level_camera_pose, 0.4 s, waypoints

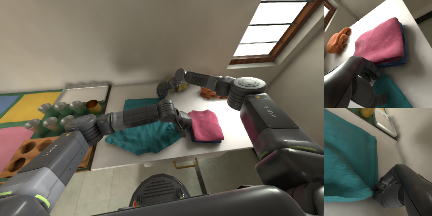R 0 531 530, -7 100 2, -96 -7 27, 0, tips 13 40 124, 22 49 125, 2 51 126, -13 47 122, -28 49 109. L 112 531 289, -3 100 -2, -90 -4 -44, 40, tips 15 -19 125, 21 -74 126, 4 -75 125, -12 -75 121, -27 -77 109. Base. Head -8 48. Camera 1379, 0 77 64, 100 0 0
R500633383493600502404493527000t500500500i500500500m500500500r500500500l500500500 L528633322497600498410496456040t500500500i500500500m500500500r500500500l500500500 B500500500 E500500

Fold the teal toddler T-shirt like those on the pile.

Rt509544473i495475486m503487493r500501500l500501500 L527634322497600498410496456031t500494500i500505500m500505500r500505500l500505500
